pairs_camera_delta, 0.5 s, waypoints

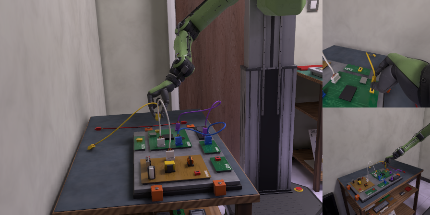R -15 25 1343, 0 98 -19, -100 -1 0, 6, tips 16 30 124, 19 58 126, 6 45 62, -10 43 56. Base. Camera 1271, -5 -96 -27

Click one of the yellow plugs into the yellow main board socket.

position x=+1 y=+20 z=+4 rotation rx=+0.2 ry=-3.6 rz=-1.6 grip=-6 thumb thumb_x=+4 thumb_y=+19 thumb_z=-6 index index_x=+0 index_y=-19 index_z=-8 middle middle_x=+0 middle_y=+0 middle_z=+0 ring ring_x=+0 ring_y=+0 ring_z=+0
